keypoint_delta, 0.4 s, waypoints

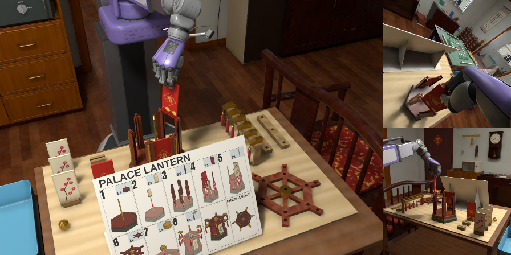R -67 687 1041, -6 100 6, -46 2 -89, 0, tips 17 43 121, 22 59 121, 5 55 121, -8 31 78, -18 32 70. Base. Camera 1803, 0 64 77, 100 1 0

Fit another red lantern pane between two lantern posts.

R497506502504500497504500497t500512494i500495499m500493497r500500499l501500500 B500500500
